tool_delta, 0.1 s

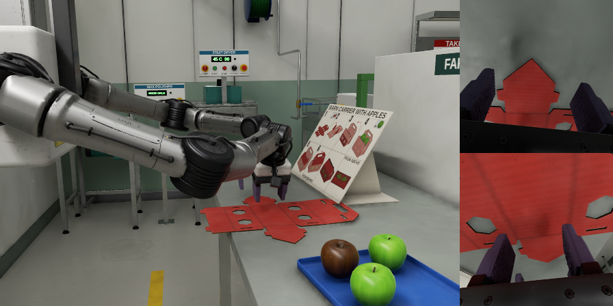R 103 312 1060, -5 96 26, -98 0 -19, 60. L 82 313 1187, 3 100 4, 100 -3 9, 94. Base. Camera 1209, 0 18 98, 100 2 0

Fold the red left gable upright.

R500500500 L509514489492509514460 B500500500
